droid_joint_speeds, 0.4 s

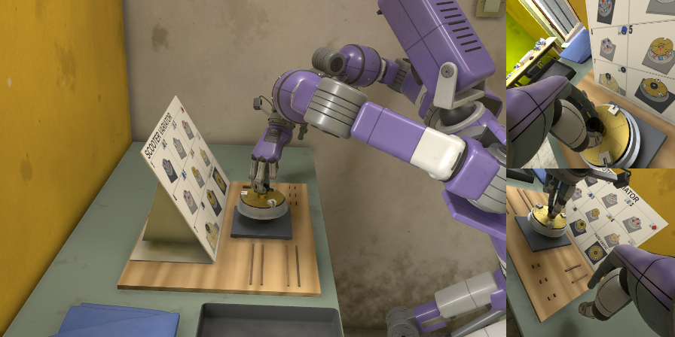R joints 141 84 -88 122 97 -65 5, 472 -271 149, 1 1 -100, 82 57 1, 14, tips 15 26 125, 15 67 125, 6 43 75, -10 40 66. L joints 148 -1 -107 81 95 -109 147, 531 -17 119, 0 0 -100, -31 -95 0, 22, tips 15 -28 124, 24 -66 125, 7 -65 125, -10 -43 56. Torso joints 251. Base. Camera 440 1114 657, 9 -91 -40, -99 -11 2

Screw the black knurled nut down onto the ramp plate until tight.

[0.00, 0.00, 0.00, 0.00, 0.00, 0.00, 0.00, 0.85, 0.000, 0.000, 0.000, 0.000, 0.000, 0.000, 0.000, 0.000, 0.000, 0.000, 0.000, 0.000, 0.07, 0.20, 0.02, 0.46, -0.31, 0.29, -0.50, 0.92, 0.000, 0.000, 0.000, 0.000, 0.000, 0.000, 0.000, 0.000, 0.000, 0.000, 0.000, 0.000, 0.001, 0.000, 0.000, 0.000]
